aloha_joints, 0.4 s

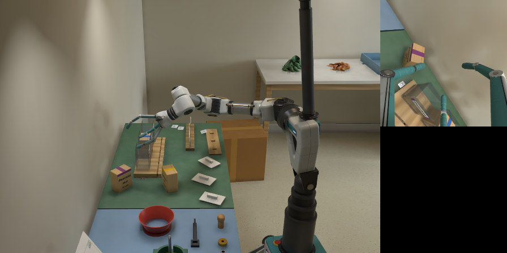R joints 88 36 -54 94 -145 86 -71, 821 -172 230, 82 -12 -56, 15 -89 42, 108, tips 0 -61 199, 52 30 199, -53 31 200. Torso joints 240. Base. Camera 824 1692 1156, -13 -89 -43, -99 15 0
[1.528, 0.632, -0.946, 1.642, -2.531, 1.502, -1.232, 0.62, 0.000, -0.061, 0.199, 0.052, 0.030, 0.199, -0.053, 0.031, 0.200, 0.240, 0.000, 0.000, 0.000]

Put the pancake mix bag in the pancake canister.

[1.521, 0.650, -0.938, 1.646, -2.522, 1.490, -1.236, 0.62, 0.000, -0.060, 0.199, 0.052, 0.030, 0.199, -0.052, 0.030, 0.200, 0.240, 0.014, 0.070, -0.001]
